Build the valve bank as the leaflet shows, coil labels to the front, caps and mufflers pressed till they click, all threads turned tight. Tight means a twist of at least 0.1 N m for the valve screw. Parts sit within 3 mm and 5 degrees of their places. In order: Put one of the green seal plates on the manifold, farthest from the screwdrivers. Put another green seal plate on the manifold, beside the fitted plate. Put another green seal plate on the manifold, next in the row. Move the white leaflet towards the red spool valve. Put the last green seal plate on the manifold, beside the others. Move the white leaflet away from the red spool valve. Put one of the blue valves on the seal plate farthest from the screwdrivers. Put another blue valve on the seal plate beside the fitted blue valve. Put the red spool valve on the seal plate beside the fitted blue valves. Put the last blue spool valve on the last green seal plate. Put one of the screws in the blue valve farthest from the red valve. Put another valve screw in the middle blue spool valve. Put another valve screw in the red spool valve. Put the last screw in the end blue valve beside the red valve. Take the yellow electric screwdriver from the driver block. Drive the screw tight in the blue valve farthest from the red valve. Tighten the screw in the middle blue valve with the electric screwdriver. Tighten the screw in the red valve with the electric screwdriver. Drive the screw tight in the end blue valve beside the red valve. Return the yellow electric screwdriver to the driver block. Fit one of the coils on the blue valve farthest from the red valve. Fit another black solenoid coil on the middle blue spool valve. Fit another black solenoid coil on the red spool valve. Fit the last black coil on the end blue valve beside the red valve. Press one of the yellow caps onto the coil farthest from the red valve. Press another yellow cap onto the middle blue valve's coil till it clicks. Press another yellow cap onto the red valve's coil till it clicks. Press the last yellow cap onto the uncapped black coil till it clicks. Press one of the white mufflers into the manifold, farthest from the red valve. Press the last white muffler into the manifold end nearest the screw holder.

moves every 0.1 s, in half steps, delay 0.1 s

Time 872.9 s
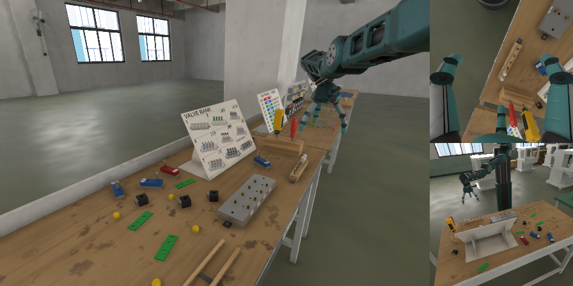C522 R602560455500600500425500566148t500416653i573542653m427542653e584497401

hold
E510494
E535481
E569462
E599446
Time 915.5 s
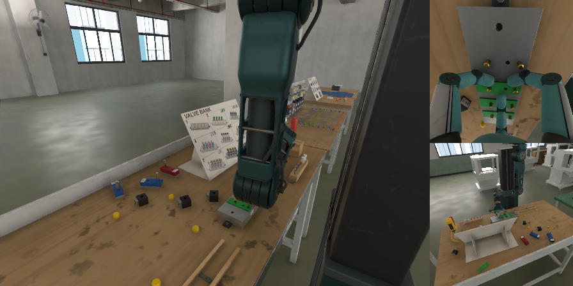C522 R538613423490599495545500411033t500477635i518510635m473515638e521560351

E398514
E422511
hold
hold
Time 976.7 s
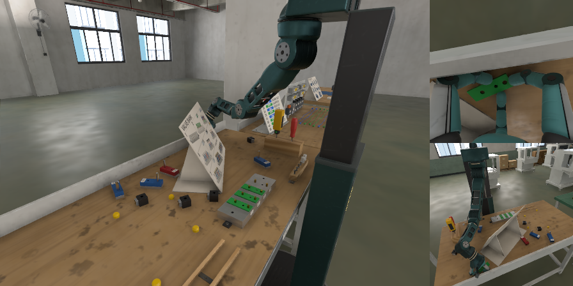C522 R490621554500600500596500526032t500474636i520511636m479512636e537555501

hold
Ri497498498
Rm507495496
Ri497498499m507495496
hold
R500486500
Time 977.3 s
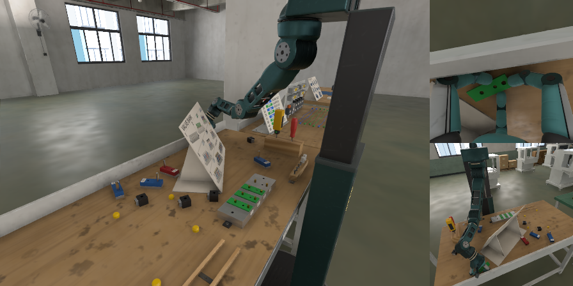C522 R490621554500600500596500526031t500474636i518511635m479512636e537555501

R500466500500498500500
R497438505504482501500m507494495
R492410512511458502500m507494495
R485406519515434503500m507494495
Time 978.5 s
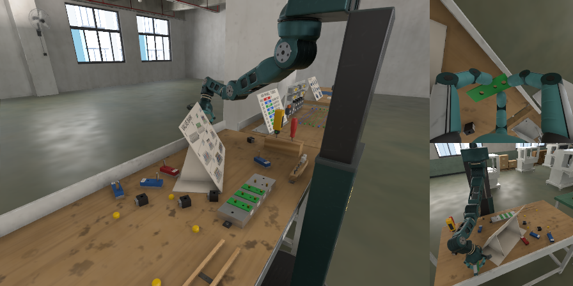C522 R483595564489597523519480596031t500474636i518510635m479512636e526535511

R500500500i498498498m506493495
Ri498498499m507493495
R500496500i498498499m507493495
R500486500i498498499m506493495e501488498
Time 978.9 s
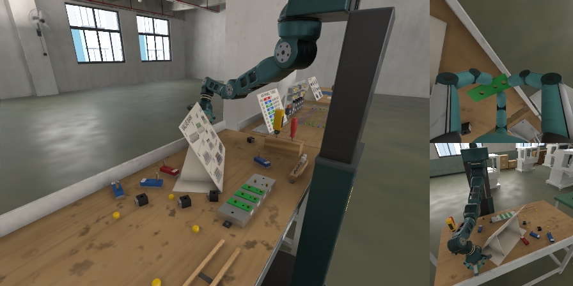C522 R483596564488597523517479596031t500474636i518510635m479512636e526535512

R500472500i498498499m506493495e501472498
R500460500i499498499m506493495e499462497
R500450500i499498499m506493495e501462498
R500454500i499498499m506492495e501464498
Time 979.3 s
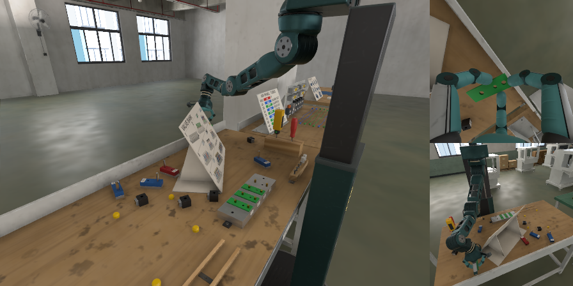C522 R482590564489597523517479596031t500474636i518510635m479512636e526530512

R500464500i499498499m506492495e501466498
R500468500i499498499m506492495e501468498
R500466500i499498499m506492495e501468498
R500466500i499498499m506492495e499466497
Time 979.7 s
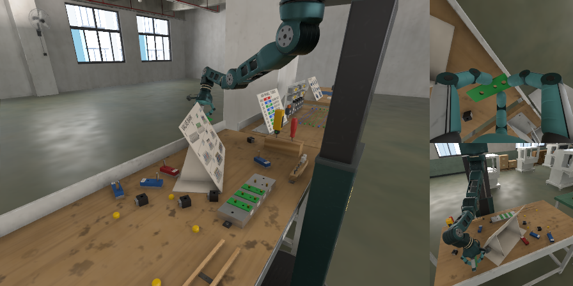C522 R482581564488597523517479596031t500474636i518511635m479512636e526522512

R500468500i499498499m506493495e501466498
R500468500i499498499m506493495e501468498
R500468500i499498499m506492495e501468498
R500468500i499498500m506492495e501468498
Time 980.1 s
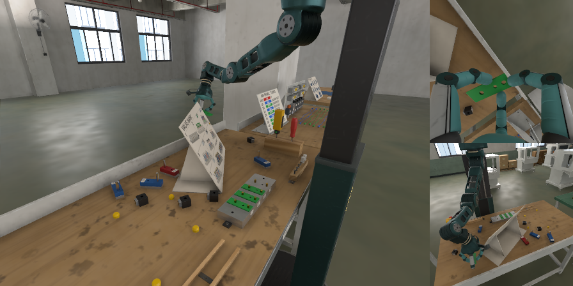C522 R482574564488597523517479596031t500474636i518511635m479512636e526515512

R500468500i499498500m506493495e501468498
R500470500i500498499m506493495e501468498
R500470500i500498499m506493495e499466497
R500476500i500498499m506493495e501466498
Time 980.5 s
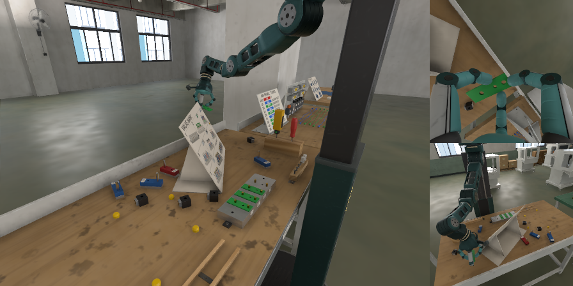C522 R482567565488597523517479596031t500474636i518510636m479512636e526508512

Ri500498499m506493495e501478498
Ri500498500m506493495
Ri500498500m506493495
Rt500505497i500498500m506493495
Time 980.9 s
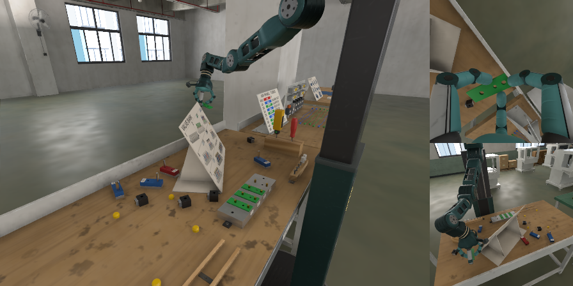C522 R483564564488597523517479596031t500474636i518511635m479512636e526503512

Ri500498499m506493495
Ri500498499m506493495 B499500500
Rt500506497i500498500m506493495 B491500500
Ri500498500m506493495 B478500500
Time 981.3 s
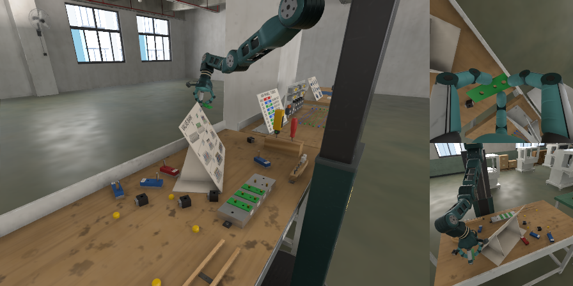C522 R483564564489597523517479596031t500473636i518511635m479512636e526504512

Ri500498500m506493496 B464500500
R510492492502500501500i500498499m506493495 B453500500
Ri500498499m506493495 B445500500
Ri500498500m506493496 B440500500
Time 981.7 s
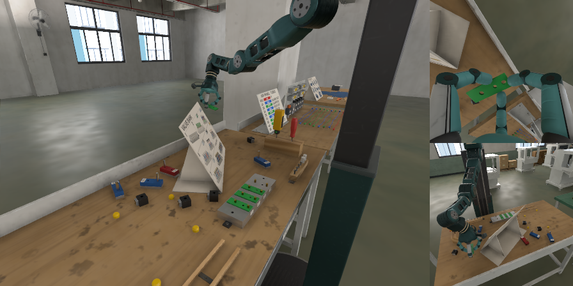C522 R493565557489597523517479596031t500474636i518511636m479512636e537504503

Ri500498500m506493496 B439500500
Ri500498500m506493496 B442500499
Ri500498500m506493495 B451500499
Ri500498500m506493495 B461500500
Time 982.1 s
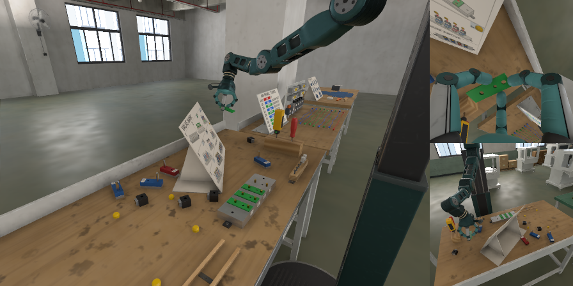C522 R514564540488597523517479596031t500474636i518511636m479512636e557504487

Ri500498499m506493495 B474500500
Ri500498499m506493495 B488500500
Ri500498500m506493496
Ri500498500m506493496
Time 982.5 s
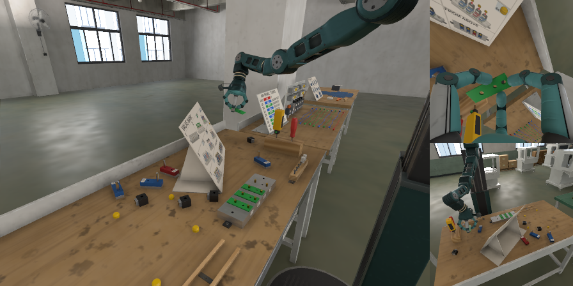C522 R525563532488596523517479596031t500474636i518511636m479512636e567504480

Ri500498500m506493496
Ri500498499m506493495
Ri500498499m506493495
Ri500498499m506493495
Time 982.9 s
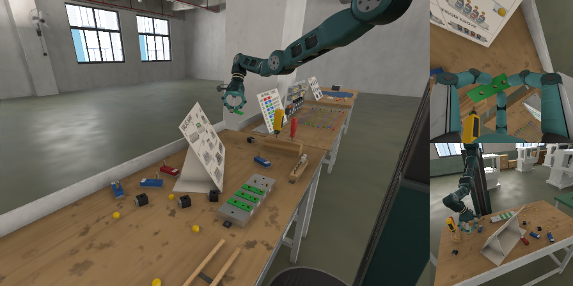C522 R523565533489597523517479596031t500474636i518510636m479512636e567504480

Ri500498500m506493496
Ri501498500m506493496
Ri501497500m506493496
Ri501497500m506493496
